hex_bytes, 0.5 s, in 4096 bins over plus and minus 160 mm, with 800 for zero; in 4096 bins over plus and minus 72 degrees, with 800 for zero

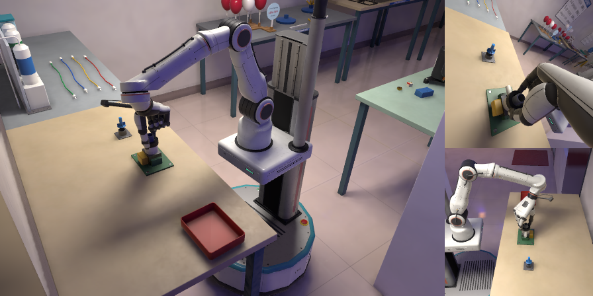R -262 762 1145, 1 100 -1, 13 1 99, 31, tips 22 29 177, 20 102 178, 9 61 94, -14 58 84, -30 58 76. Base. Camera 866, 1 57 82, 100 -1 0

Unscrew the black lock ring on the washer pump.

80A80E7FA7FE7F7257E048008008008008008008008157E07FB8117E27FB80D7E0800800800
